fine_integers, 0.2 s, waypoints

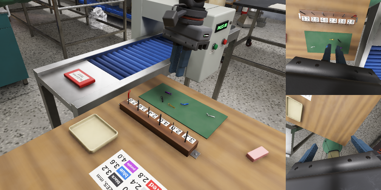R 620 -168 215, 0 0 -100, 0 -100 0, 110. L 963 162 122, -9 -9 -99, -65 76 -1, 16. Camera 898 -300 365, -4 81 -58, 100 8 4
61951,-16796,21471,31412,-13,-32,11000,96286,16221,12196,10454,-28313,848,1566

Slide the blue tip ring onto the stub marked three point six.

61974,-16830,21435,31404,-24,-24,11000,99454,16671,9975,7933,-32422,-689,1566
